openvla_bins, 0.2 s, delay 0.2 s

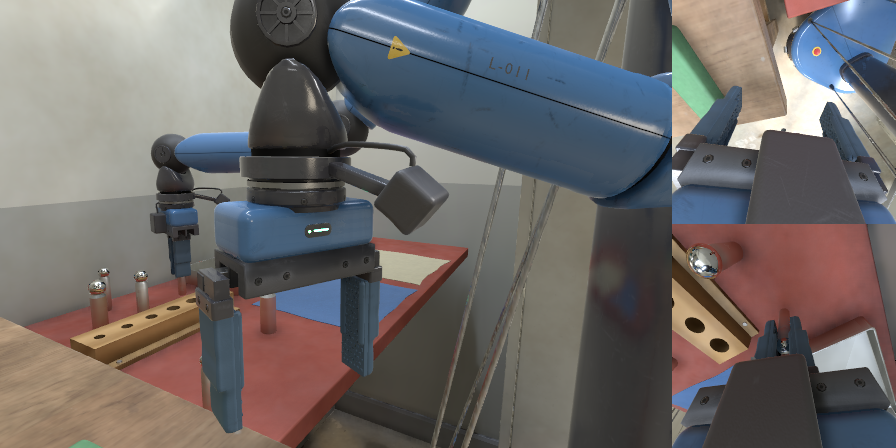R -307 89 762, -1 99 17, -63 -14 77, 15. L -26 106 270, -1 99 17, 81 -10 58, 94. Base. Camera 1082, 1 -99 -17

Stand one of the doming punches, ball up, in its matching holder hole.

128 110 98 128 113 126 24 128 128 128 128 128 128 255 128 128 128
